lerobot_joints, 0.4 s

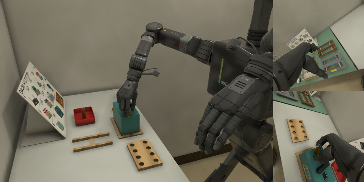R joints 119 69 -130 123 77 -39 23, 412 -241 124, -1 -1 -100, 81 58 -1, 32, tips 15 23 125, 24 70 126, 7 71 125, -10 40 66, -22 39 60. L joints 89 62 -50 118 77 -102 48, 418 282 340, 0 0 -100, -100 0 0, 96, tips 15 12 123, 21 -106 124, 4 -106 125, -13 -107 122, -28 -104 102. Torso joints 353. Base. Camera 751 561 627, -38 -82 -42, -91 42 0
{"right_j1.pos": 118.7, "right_j2.pos": 68.7, "right_j3.pos": -129.8, "right_j4.pos": 122.8, "right_j5.pos": 77.1, "right_j6.pos": -39.0, "right_j7.pos": 22.8, "right_grip.pos": 33, "right_thumb_x.pos": 14.9, "right_thumb_y.pos": 23.4, "right_thumb_z.pos": 124.7, "right_index_x.pos": 23.7, "right_index_y.pos": 70.4, "right_index_z.pos": 125.6, "right_middle_x.pos": 6.8, "right_middle_y.pos": 70.5, "right_middle_z.pos": 125.4, "right_ring_x.pos": -10.2, "right_ring_y.pos": 40.4, "right_ring_z.pos": 65.8, "right_little_x.pos": -21.6, "right_little_y.pos": 38.7, "right_little_z.pos": 59.7, "left_j1.pos": 88.6, "left_j2.pos": 62.2, "left_j3.pos": -49.9, "left_j4.pos": 118.2, "left_j5.pos": 76.9, "left_j6.pos": -102.0, "left_j7.pos": 48.4, "left_grip.pos": 100, "left_thumb_x.pos": 15.0, "left_thumb_y.pos": 12.0, "left_thumb_z.pos": 123.1, "left_index_x.pos": 21.1, "left_index_y.pos": -105.7, "left_index_z.pos": 124.2, "left_middle_x.pos": 4.0, "left_middle_y.pos": -106.2, "left_middle_z.pos": 125.3, "left_ring_x.pos": -12.5, "left_ring_y.pos": -106.9, "left_ring_z.pos": 121.5, "left_little_x.pos": -28.1, "left_little_y.pos": -104.4, "left_little_z.pos": 102.2, "t1.pos": 353.1, "forward.pos": 0.0, "left.pos": 0.0, "turn_left.pos": 0.0}

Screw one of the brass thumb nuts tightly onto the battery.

{"right_j1.pos": 102.7, "right_j2.pos": 68.2, "right_j3.pos": -110.8, "right_j4.pos": 109.7, "right_j5.pos": 113.0, "right_j6.pos": -48.6, "right_j7.pos": -38.4, "right_grip.pos": 33, "right_thumb_x.pos": 14.9, "right_thumb_y.pos": 23.0, "right_thumb_z.pos": 124.7, "right_index_x.pos": 23.7, "right_index_y.pos": 71.3, "right_index_z.pos": 124.9, "right_middle_x.pos": 6.8, "right_middle_y.pos": 70.8, "right_middle_z.pos": 125.9, "right_ring_x.pos": -10.3, "right_ring_y.pos": 40.5, "right_ring_z.pos": 65.1, "right_little_x.pos": -21.4, "right_little_y.pos": 38.6, "right_little_z.pos": 59.8, "left_j1.pos": 88.2, "left_j2.pos": 61.8, "left_j3.pos": -49.0, "left_j4.pos": 118.0, "left_j5.pos": 76.8, "left_j6.pos": -102.6, "left_j7.pos": 48.2, "left_grip.pos": 100, "left_thumb_x.pos": 15.0, "left_thumb_y.pos": 11.9, "left_thumb_z.pos": 123.1, "left_index_x.pos": 21.1, "left_index_y.pos": -105.6, "left_index_z.pos": 124.2, "left_middle_x.pos": 4.0, "left_middle_y.pos": -106.2, "left_middle_z.pos": 125.3, "left_ring_x.pos": -12.6, "left_ring_y.pos": -106.9, "left_ring_z.pos": 121.5, "left_little_x.pos": -28.2, "left_little_y.pos": -104.3, "left_little_z.pos": 102.2, "t1.pos": 351.6, "forward.pos": 0.0, "left.pos": 0.1, "turn_left.pos": 0.0}
